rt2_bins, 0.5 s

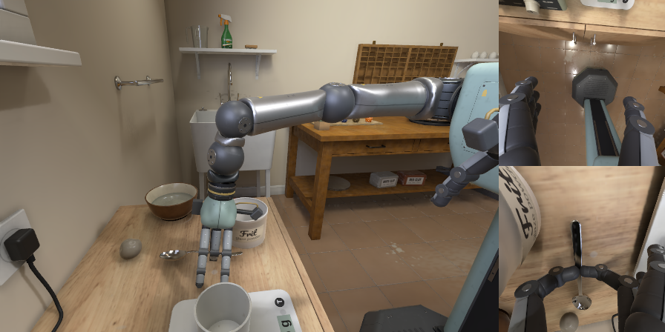R 736 -67 26, 16 12 -98, 2 99 13, 0, tips 0 -12 128, 23 97 134, 0 4 130, -23 92 137. L 393 182 249, 0 0 -100, 0 -100 0, 126, tips 0 76 145, 23 -74 147, 0 -74 147, -23 -74 147. Camera 717 367 413, -13 -92 -36, -99 14 1

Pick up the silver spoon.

0 128 128 182 128 128 128 255 128 128 128 128 127 129 128 128 128 128 127 128 128 128 128 128 128 128 0 128 128 128 128 128 128 128 128 128 128 128 128
